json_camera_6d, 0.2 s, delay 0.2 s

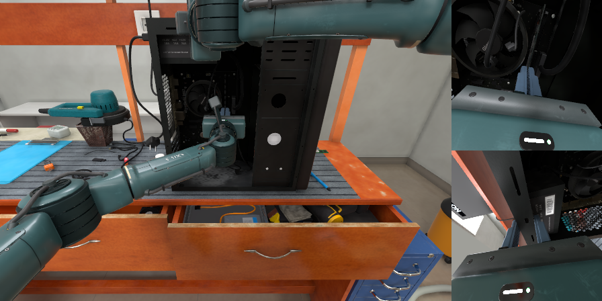R -65 -257 436, -29 -45 84, 0 88 47, 30. L -2 -117 648, 3 -56 83, 100 1 -2, 3. Base. Head 0 29. Camera 1360, 0 -88 -48
{"right": {"position": [-0.065, -0.257, 0.436], "rotation": [0.957, -0.138, 0.254, 0.001, 0.880, 0.475], "gripper": 0.030}, "left": {"position": [-0.002, -0.117, 0.648], "rotation": [-0.003, -0.829, -0.559, 1.000, 0.013, -0.025], "gripper": 0.003}, "base": [0.000, 0.000, 0.000], "head": [0.001, 0.498]}

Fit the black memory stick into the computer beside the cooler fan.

{"right": {"position": [-0.064, -0.260, 0.434], "rotation": [0.957, -0.139, 0.254, 0.001, 0.879, 0.477], "gripper": 0.001}, "left": {"position": [-0.004, -0.119, 0.647], "rotation": [-0.004, -0.828, -0.561, 1.000, 0.013, -0.028], "gripper": 0.000}, "base": [0.000, 0.000, 0.000], "head": [0.001, 0.497]}
